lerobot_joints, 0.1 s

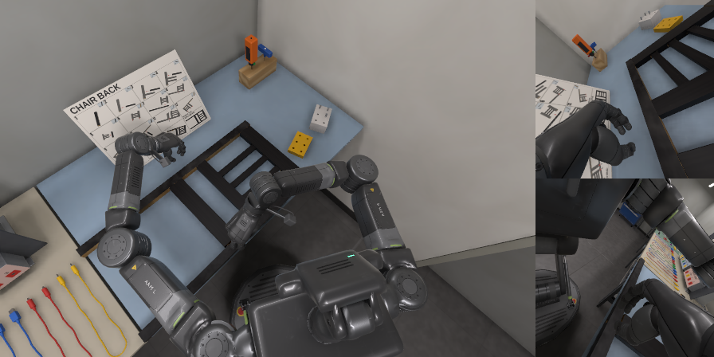R joints 93 10 -78 106 108 -70 -33, 298 110 114, -1 0 -100, -59 80 0, 20, tips 15 29 124, 23 64 125, 6 64 125, -10 40 66, -21 39 60. L joints 92 38 -78 50 105 -64 -43, 680 290 64, 1 0 -100, -66 75 0, 20, tips 15 -29 125, 24 -65 126, 7 -64 126, -10 -40 66, -22 -39 60. Torso joints 199. Base. Camera 129 137 930, 40 -17 -90, -26 -96 7
{"right_j1.pos": 93.0, "right_j2.pos": 10.4, "right_j3.pos": -78.0, "right_j4.pos": 105.8, "right_j5.pos": 108.3, "right_j6.pos": -70.5, "right_j7.pos": -33.1, "right_grip.pos": 21, "right_thumb_x.pos": 15.3, "right_thumb_y.pos": 28.9, "right_thumb_z.pos": 124.4, "right_index_x.pos": 23.4, "right_index_y.pos": 64.1, "right_index_z.pos": 125.0, "right_middle_x.pos": 6.1, "right_middle_y.pos": 63.8, "right_middle_z.pos": 125.2, "right_ring_x.pos": -9.8, "right_ring_y.pos": 40.4, "right_ring_z.pos": 66.0, "right_little_x.pos": -21.0, "right_little_y.pos": 39.4, "right_little_z.pos": 59.9, "left_j1.pos": 91.8, "left_j2.pos": 38.5, "left_j3.pos": -77.7, "left_j4.pos": 49.7, "left_j5.pos": 104.8, "left_j6.pos": -64.3, "left_j7.pos": -43.1, "left_grip.pos": 21, "left_thumb_x.pos": 15.3, "left_thumb_y.pos": -29.2, "left_thumb_z.pos": 124.8, "left_index_x.pos": 23.7, "left_index_y.pos": -64.8, "left_index_z.pos": 125.8, "left_middle_x.pos": 6.6, "left_middle_y.pos": -64.3, "left_middle_z.pos": 125.5, "left_ring_x.pos": -10.0, "left_ring_y.pos": -40.2, "left_ring_z.pos": 65.9, "left_little_x.pos": -21.6, "left_little_y.pos": -38.9, "left_little_z.pos": 59.6, "t1.pos": 198.9, "forward.pos": 0.0, "left.pos": 0.0, "turn_left.pos": 0.0}

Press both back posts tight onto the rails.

{"right_j1.pos": 92.8, "right_j2.pos": 4.8, "right_j3.pos": -81.5, "right_j4.pos": 106.5, "right_j5.pos": 102.7, "right_j6.pos": -64.9, "right_j7.pos": -25.6, "right_grip.pos": 21, "right_thumb_x.pos": 15.2, "right_thumb_y.pos": 28.9, "right_thumb_z.pos": 124.3, "right_index_x.pos": 23.4, "right_index_y.pos": 64.1, "right_index_z.pos": 125.1, "right_middle_x.pos": 5.4, "right_middle_y.pos": 64.3, "right_middle_z.pos": 125.4, "right_ring_x.pos": -10.0, "right_ring_y.pos": 40.3, "right_ring_z.pos": 66.3, "right_little_x.pos": -20.7, "right_little_y.pos": 39.4, "right_little_z.pos": 60.1, "left_j1.pos": 90.7, "left_j2.pos": 46.2, "left_j3.pos": -77.1, "left_j4.pos": 55.1, "left_j5.pos": 107.7, "left_j6.pos": -66.5, "left_j7.pos": -47.9, "left_grip.pos": 22, "left_thumb_x.pos": 14.8, "left_thumb_y.pos": -29.0, "left_thumb_z.pos": 124.9, "left_index_x.pos": 23.3, "left_index_y.pos": -64.6, "left_index_z.pos": 126.0, "left_middle_x.pos": 6.3, "left_middle_y.pos": -64.7, "left_middle_z.pos": 124.8, "left_ring_x.pos": -10.1, "left_ring_y.pos": -40.3, "left_ring_z.pos": 65.7, "left_little_x.pos": -21.3, "left_little_y.pos": -39.3, "left_little_z.pos": 59.5, "t1.pos": 199.3, "forward.pos": 0.1, "left.pos": -0.1, "turn_left.pos": 0.0}
